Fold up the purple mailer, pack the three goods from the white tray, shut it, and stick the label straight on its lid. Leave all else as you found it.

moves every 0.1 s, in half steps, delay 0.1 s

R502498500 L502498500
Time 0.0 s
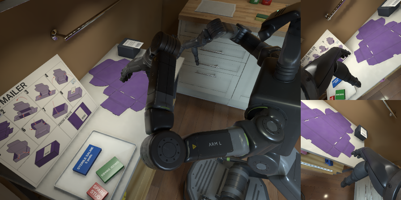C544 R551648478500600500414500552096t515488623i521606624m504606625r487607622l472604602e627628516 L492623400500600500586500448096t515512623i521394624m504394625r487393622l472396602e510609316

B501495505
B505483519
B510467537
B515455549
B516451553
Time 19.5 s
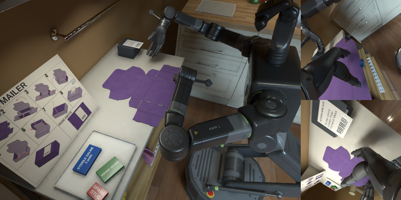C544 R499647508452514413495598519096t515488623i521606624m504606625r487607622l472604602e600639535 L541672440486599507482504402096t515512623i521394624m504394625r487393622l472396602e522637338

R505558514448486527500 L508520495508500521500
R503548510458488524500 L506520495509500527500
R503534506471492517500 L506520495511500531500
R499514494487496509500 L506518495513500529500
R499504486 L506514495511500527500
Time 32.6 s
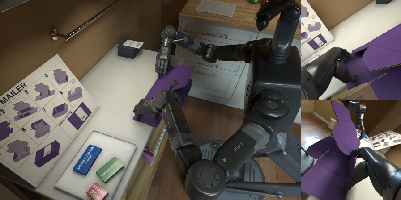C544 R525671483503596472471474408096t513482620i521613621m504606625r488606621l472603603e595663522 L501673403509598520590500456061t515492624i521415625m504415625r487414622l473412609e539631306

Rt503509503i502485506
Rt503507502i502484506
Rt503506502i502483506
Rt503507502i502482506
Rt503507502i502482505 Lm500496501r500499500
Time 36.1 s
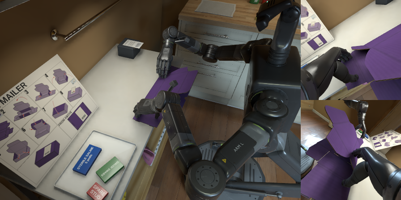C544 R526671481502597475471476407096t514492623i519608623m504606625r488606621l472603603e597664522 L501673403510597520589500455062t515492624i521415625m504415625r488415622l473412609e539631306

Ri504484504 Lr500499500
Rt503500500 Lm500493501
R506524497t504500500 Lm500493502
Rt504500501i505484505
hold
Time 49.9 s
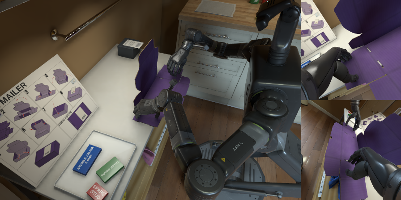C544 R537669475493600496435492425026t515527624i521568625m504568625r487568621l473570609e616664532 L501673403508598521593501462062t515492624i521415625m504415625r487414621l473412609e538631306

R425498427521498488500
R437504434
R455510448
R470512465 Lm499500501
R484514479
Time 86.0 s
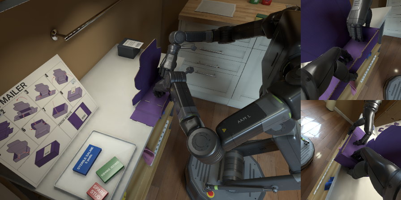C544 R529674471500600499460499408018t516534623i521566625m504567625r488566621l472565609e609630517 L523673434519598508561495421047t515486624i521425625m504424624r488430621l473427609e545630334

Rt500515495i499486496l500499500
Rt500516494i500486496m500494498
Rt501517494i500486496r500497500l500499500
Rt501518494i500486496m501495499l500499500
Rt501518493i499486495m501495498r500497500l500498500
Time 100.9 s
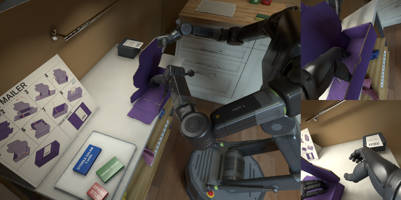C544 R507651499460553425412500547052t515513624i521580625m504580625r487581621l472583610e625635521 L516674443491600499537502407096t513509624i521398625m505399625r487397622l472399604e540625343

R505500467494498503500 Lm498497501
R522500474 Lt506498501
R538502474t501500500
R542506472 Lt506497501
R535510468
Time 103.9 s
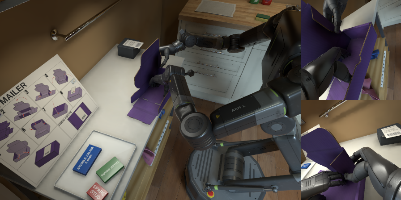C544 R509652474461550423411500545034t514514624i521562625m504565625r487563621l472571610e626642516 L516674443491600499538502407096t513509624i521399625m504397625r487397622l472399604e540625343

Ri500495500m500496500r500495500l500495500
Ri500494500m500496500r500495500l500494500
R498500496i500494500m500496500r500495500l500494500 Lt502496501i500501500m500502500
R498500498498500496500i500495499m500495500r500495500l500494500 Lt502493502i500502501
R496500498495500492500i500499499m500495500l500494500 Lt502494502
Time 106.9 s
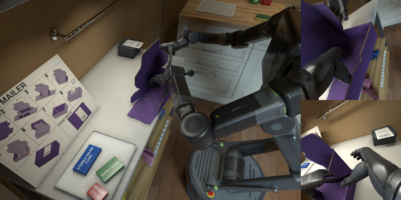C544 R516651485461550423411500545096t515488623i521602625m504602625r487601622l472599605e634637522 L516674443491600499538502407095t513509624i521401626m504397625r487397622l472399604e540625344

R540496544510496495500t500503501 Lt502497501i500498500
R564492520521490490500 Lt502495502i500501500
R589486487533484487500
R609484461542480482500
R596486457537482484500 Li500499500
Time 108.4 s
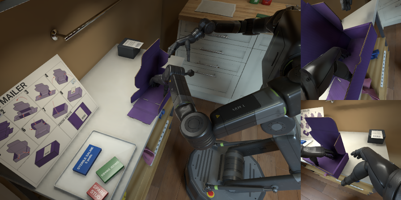C544 R540649487478574436405500533096t515491624i521603625m504603625r487603622l472601604e649625533 L516674443491600498538502407095t513508624i521399626m504397625r487397622l472399604e540625344

hold
hold
L502500496498508498500t502494502i500504501m500503501r500507500l500505502
L501488494498516498500t502479504i500511502m500508501
L499480486498530496500t502462502i499520502m501513500
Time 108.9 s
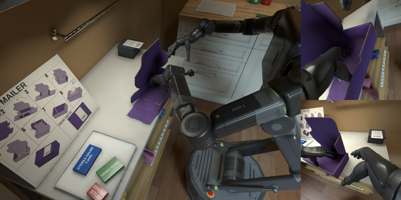C544 R540649487478574436405500533096t515491624i521603625m504603625r487603622l472601604e649624533 L516674443491600498537502407095t514508624i521399626m504397625r487399622l472401605e540625343

L493474473500540496500t502453497i499524501m500513500
L483476449499544492500t502464493i499518499m500510499r500502500
R503496494504498500500 L473476428501540490500t499518498i501504497m500510500r500518500l500506501
R514496479514494497500 L453478408499512490500t499528500i501493498m500505500r500513500l500507501
R521496468520490494500 L452482416499488492500m500503500l500506500
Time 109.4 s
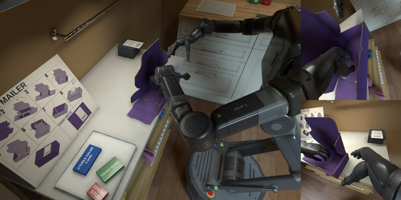C544 R541649487479575437405500532096t515491624i521603625m504603625r487603622l472601604e648624533 L513669433496600499506500400036t516472625i521425626m504417625r487414622l473413610e538617334

L471490449l500503500
Ll499498499
Ll499498499
L502498500
R504498496502500500500 L497498494500498500500
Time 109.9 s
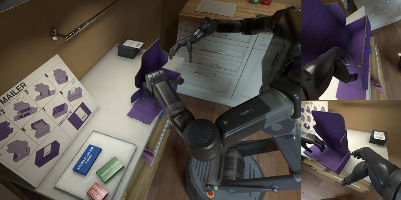C544 R543649483483580442404500528096t515491624i521603625m504603625r487603622l472601604e647624533 L507668424499600499513499401055t515489624i521418625m504418625r487418622l473416610e539616329

R509498491506498499500 L490496483500492500500
R523498468522488496500 L472494460498476498500
R537496442539478492500 L454492436496454496500
R535494426551470491500 L447492431493440495500
R525496425553468491500 L452494442493438495500
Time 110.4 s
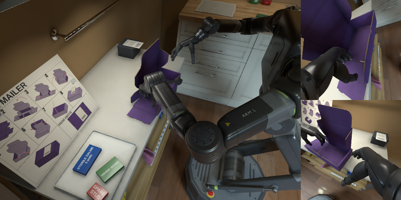C544 R548649477491589456402499519096t515491624i521603625m504603625r487603622l472601604e642624532 L501667416501600497533496406055t515489624i521418625m504418625r487418622l472415609e541614323

R503498431548464493500 L458496464493438495500
R484502437540462498500 L460498478493436495500
R466506437534456501500 L461500490493434495500
R455510432530452503500 L461500494493434495500
R437512432529448505500 L462502502493446495500e484498540
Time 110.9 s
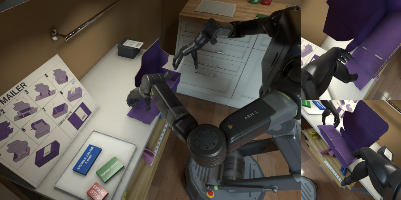C544 R546651462501599489401500487096t515491624i521603625m504603625r487603622l472601604e619627524 L491666408509599494576489436056t515489624i521418625m504418625r487418622l472415609e540614326

R418514442525448508500 L467504507496464496500
R430512461519462508500 L475514514496480498500
R462506482509480505500 L488524517
L499528514
R504496502 L509526505
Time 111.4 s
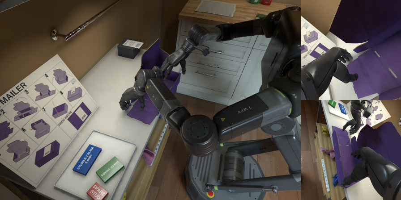C544 R532654452498600505409501458096t515491624i521603625m504603625r487603622l472601604e605626517 L485669410513599493588485455056t515489624i521418625m504418625r487418622l472415609e537615333

L512518497
L510508495
L510500495500498502500
L514500495500494500500
L521500492500492500500
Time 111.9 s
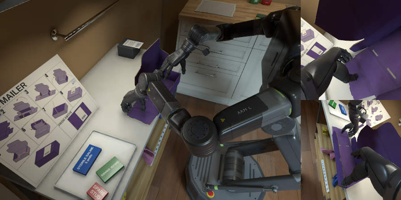C544 R532653452498600505409500458096t515491624i521603625m504603625r487603622l472601604e606626517 L486673411512599494589486456056t515489624i521417625m504418625r487418622l472415609e539617332

L525500490500490500500
L533500489500488500500
L537500486500484498500
L529500489500488498500
L518500494
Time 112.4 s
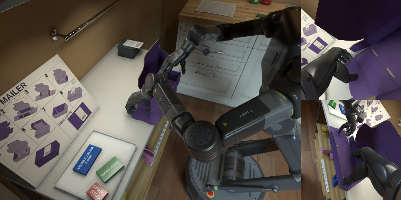C544 R532653452498600505409500458096t515491624i521603625m504603625r487603622l472601604e606626517 L492673408513599495592487464056t515489624i521417625m504418625r487418622l472415609e540618329

L506500497
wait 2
Li499501500
hold
R504498502
Li500501500
R504498502
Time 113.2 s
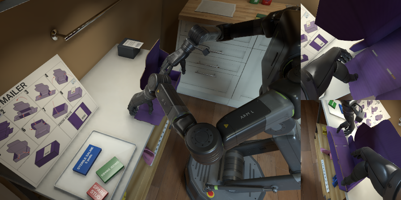C544 R532653453498600505409500458096t515491624i521603625m504603625r487603622l472601604e606626517 L494673408513599496593486466056t515489624i521418625m504418625r487418622l472415609e541618328

hold
hold
R476502506502478502500 L498488500
R453508513505458506500 L492476499500500500500
R455520512505462506500 L476470498512498501500
R478536506 L463472495526498501500
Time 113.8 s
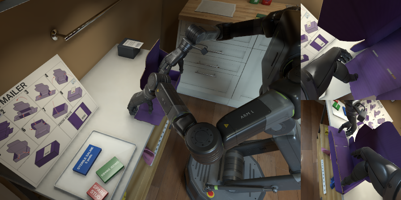C544 R527655454495600506418499443096t515491624i521603625m504603625r487603622l472601604e604625517 L493671408513599496593486466056t515489624i521418625m504418625r487418622l472415609e540617327

R498550500 L453478492544498500500
R502556500500502500500 L447482495556500499500e522506458
R502556500500506500500 L440490504562498496500e518512474
R500552500500510502500 L437494518563498490500
R500542500500524502500 L434500528563498484500i500499500
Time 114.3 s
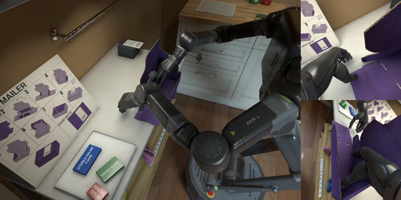C544 R525667454495600507419499442096t515491624i521603625m504603625r487603622l472601604e607630515 L480667409515592535593498464056t515489624i521418625m504418625r487418622l472415609e544619321

R498530502500536500500 L437500532558498480500
R498522502500538500500 L457502532547498483500
R498520502500530500500 L485500536533500489500
R500518500500520502500 L515502549520500494500
R502516502500512500500 L528500560512500497500
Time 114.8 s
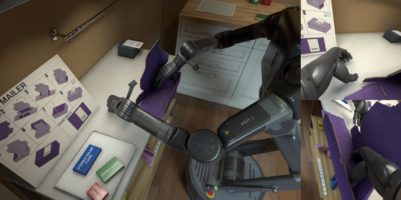C544 R524674455496600507407499463096t515491624i521603625m504602625r487603622l472601604e608636511 L470667418526569567594500465056t515489624i521417625m504418625r487418622l472415609e544627331

L525502548
L512500523
Rt503501501
R502514504m498500501
hold
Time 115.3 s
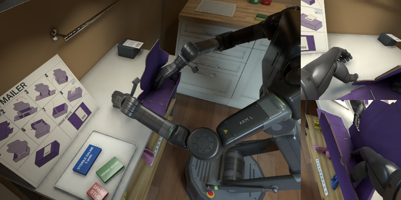C544 R524674454495600507406498466096t513490624i521602625m505602625r487603622l472601604e608636511 L474667425526567570594500465056t515489624i521417625m504418625r487418622l472415609e544629334

Rt504502501m498501501
hold
L500500504
Rt505503501m498501501
Ri501499500
Rm497502501
Rt505504501
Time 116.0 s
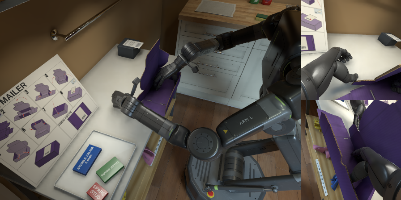C544 R524674454495600507406497466096t514490624i521602625m504602625r487603622l472601604e608636511 L474667425526567570594500465056t515489624i521417625m504418625r487418622l472415609e544629334

hold
L512498495
Rt506504502i499500500 L533498483
Rt506505502 L552498475
L558500474e522494438
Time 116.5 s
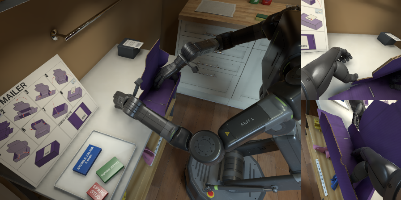C544 R524674454495600507406498466096t515490624i521602625m503603625r487603622l472601604e608636511 L479667423526567570594500465056t515489624i521417625m504418625r487418622l472415609e547629328

L555498485504500498500e519494450
Rm499500501 L550498499508500495500t499500501
L548498516513500493500t499501501
L543498528515500492500
Rt506505501 L535496535518500494500t500502500
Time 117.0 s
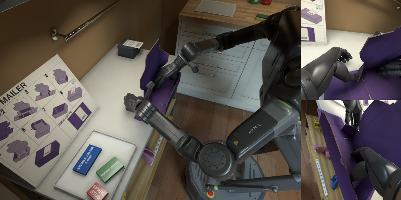C544 R524674454495600507406498466096t515491624i521602625m503603625r487603622l472601604e608636511 L491667423528561574594500465055t514487625i521417625m504418625r487418622l472415609e551630320

L528494538518500494500t501502500
L515496535518500494500t502502500
Rm499499500 L503496534516500494500t502502500
L497498526512500495500
L498498516t502500500
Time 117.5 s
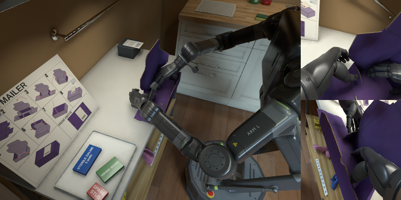C544 R524674454495600508406498466096t515491624i521602625m504603625r487603622l472601604e608636511 L494666431530550581594500465057t514490625i521417625m504418625r487418622l472415609e553634323

Rt505506501m500499501
Lt502499500
Rt505504501m500498501 Lt502498500
Li500503500m500503500r500503500l500503500
Ri501500500 L500498504502500500500t501495500i500505500m500505500r500505500l500505500
L501498508i500505500m500505500r500505500l500505500
Rt504505501 L501498512502500500500t500495500i500505500m500505500r500505500l500505500
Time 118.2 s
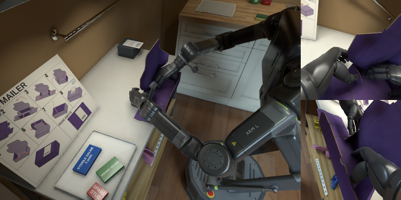C544 R524674455495600508406498466096t516491623i521602625m504603625r487603622l472601604e608636511 L494665432531548582594500465054t515490625i521420625m504420625r487420622l472418609e553636325

Ri500501500m499498501 L501498512502500500500t500495500i500505500m500505500r500505500l500505500
L501498510t501500500i500505500m500505500r500506500l500505500
Rm499497501 L499500510t501501500i500505500m500505500r500506500l500505500
L499500510t501501500i500505500m500505500r500506500l500505500
L499500510i500505500m500505500r500506500l500505500
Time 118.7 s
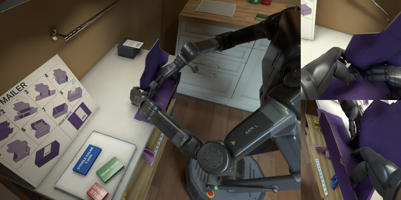C544 R524674455495600508406498466096t515491623i521603625m504603625r487603622l472601604e608636511 L494665434531547583594500465044t514488625i521429625m504429625r487430622l472427609e553637327

L499498508i500505500m500505500r500506500l500505500
Ri500499500 L501498508i500505500m500505500r500506500l500505500
Rm499497501 Li500505500m500505500r500506500l500505500
Rt503505501i499500500 L503500506i500505500m500505500r500506500l500505500
Rm499496501 L501500506i500505500m500505500r500506500l500505500
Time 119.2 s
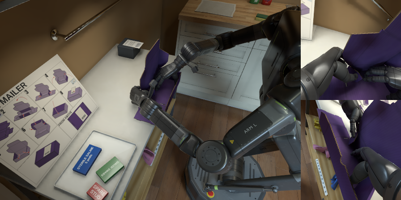C544 R524674455495600508406498466096t515491623i521602625m504603625r487603622l472601604e608636511 L494665436531547583594500465036t514488625i521436625m504437625r487439622l472435609e552636328

L501500506i500505500m500505500r500506500l500505500
Ri500499500 Li500505500m500505500r500506500l501505500
Rm500496502 L502500504i500505500m500505500r500505499l501505500
Li500505500m500505500l500505500
L504498504i500506500m500505500r500502500l500505500
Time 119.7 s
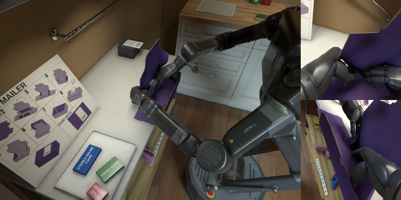C544 R524674454495600507406498466096t515491623i521602625m504603625r487603622l472601604e608636511 L495665437531547583594500465029t515488625i521444626m504445625r487448622l473443609e552637328

Rm500496501 Lt501491500i500501500m500500499r500502500l500505500
Rm500495501 L502500502t501485499i500503498m500500499
L502500502
Lt501486498i500505499m500504500l500503500
Lt500489498i500506499m500505499r501502499
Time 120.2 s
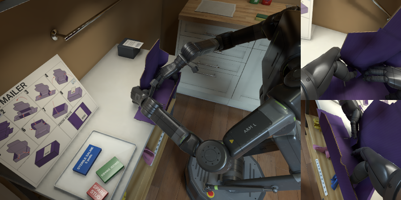C544 R524674455495600507406498466096t515492623i521602625m504603626r487603622l472601604e608636511 L495665437531547583594501465014t515477624i521448624m504447624r487449622l472449609e552637328

Lt500490498i499508498m500505499r501503499
Lt500491499i499510497m500506499r501504498
Rt502504501m500495500 Lt500491498i499510496m500507498
Lt501491498i499511496m501507498
Lt500494499i499506498m501504499r500501499
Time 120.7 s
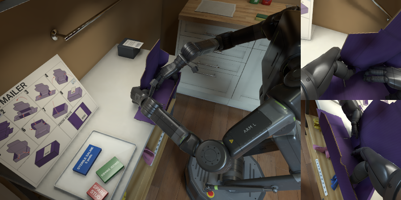C544 R524674454495600507406498466096t516491623i521602625m504603625r487603622l472601604e608636511 L495665437531547583594501465002t515470623i521452625m504451625r488451621l472451609e552636328

Ri500501500 L506500499500502498500t500499500i499500500m500499500r500499500
L508500497t500500499i500498501m499498500r500498501l500499500
Ri501501500 L510500495t500501500i501496501m500497500r500498501l500498500
Rt502505501m499496502 L509500491t500502500i501495501m500498499r500498500l500497500
L507500487t500502500m500498499r500498500l500497500
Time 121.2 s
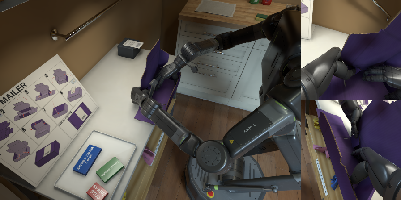C544 R524674454495600507406498467096t515490623i521603625m504602625r487603622l472601604e608636511 L496665436532547583593500464009t515472624i521448626m504448626r488448622l472450609e553637327

L502500482t500507500i500489500m500491498r500490499l500489500
L500500478t501514500i500481497m500481498r500482500l500480500
Ri500499500m499495501 L500500476t501521500i499477498m500475498r500479499l499480501
L500498478i500483499m501482500r500483499l500481500
L498498478t500507501i500493501m500493501r500491499
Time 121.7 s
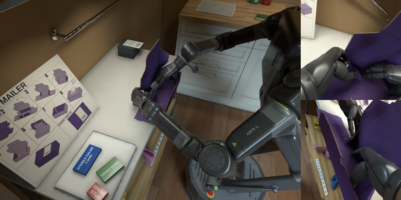C544 R524674454495600507406498466096t515491623i521602625m504603625r487603622l472601604e608636511 L496665432532547582593500464050t516490624i521425625m504424624r488426622l472428610e554636324

L498496478t499500500m500500501r500497500
L498498476
L492500475t500497500
L483500469t500497500
L478500464496502502500t500496500
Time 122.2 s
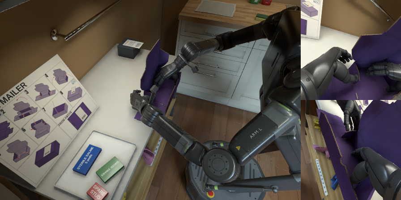C544 R524674454495600507406498466096t515491623i521602625m504603625r487603622l472601604e608636511 L495665426532547583593500464055t515492624i521421626m504421625r488421621l472420610e556636321

L486500457491510507500t500495500
L503502445477524514500t500495500e492470475
L522502438466536521500e489456465
L542502434458542524500e490446455
L560504438456536524500
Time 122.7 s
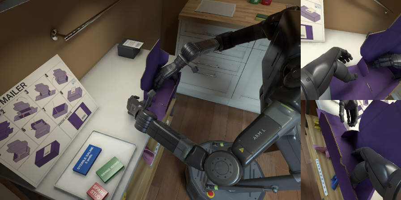C544 R524674454495600507406498466096t515491623i521602625m504603625r487603622l472601604e608636511 L496666412539563567586502449049t515486624i521422626m504421625r488421621l472420610e555629314

L577502442456522526500
L590502449458508526500
L600504450466498525500
L609504461476494518500
L619502483487492511500
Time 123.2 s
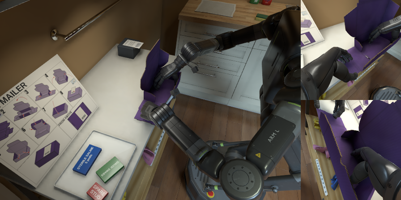C544 R524674454495600507406498466096t515491623i521602625m504603625r487603622l472601604e608636511 L515668397529588538579500439049t515485624i521422626m504421625r488421621l472420610e562616297

L606502512494492505500
L556502541498490500500
L499502556498490500500
Rm500494500 L457502556
L445500554
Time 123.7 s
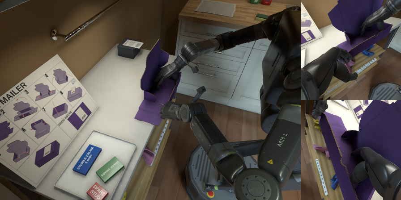C544 R524674454495600508406498466095t515492623i521602625m503602625r487603622l472601604e608636511 L529669403523590536584500446048t515485624i521422626m503422625r488421621l472420610e563621299

L451500559
Rm501495501 L472500567
Ri499500500 L497500571
L518498565
R504514504 L537498551
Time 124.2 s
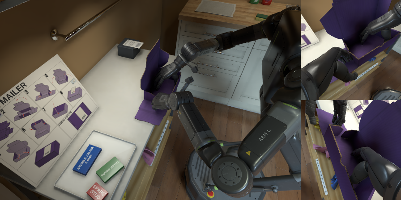C544 R524674454495600508406498467095t515491623i521602625m504602625r487603622l472601604e608636511 L522669416523590536584500446048t515485624i521423625m504422625r488421621l472420610e557628310

L546498536i500498500
L540500520
L529500511i501499500
Rm500495502 L518500504
Rt502504500 L512498501
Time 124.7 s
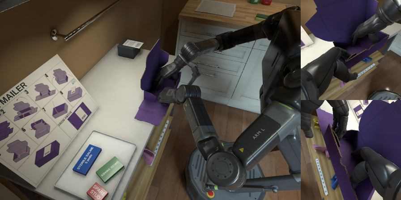C544 R524674455495600508406498467095t515492623i521602625m504602625r487603622l472601604e608636511 L530669423523591536584500446049t515485624i521420625m504422625r488421621l472420610e557633316

Li500501500
L504498500
Rt503503500 Li500502500
Rm500496501 L498500500
Rt503502501 L482500500i500503500
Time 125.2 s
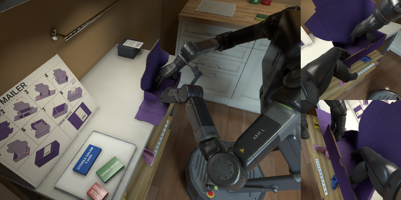C544 R524674454495600507406498467094t516493623i521602625m504602626r487603622l472601604e608636511 L532669423523590536584500446049t515485624i521420626m504422625r488421621l472420610e557634315

L467500495
L456498486i500503499
Rm500497500 L456500476
L463500467e496474476
Rm500498500 L474500464i500499500
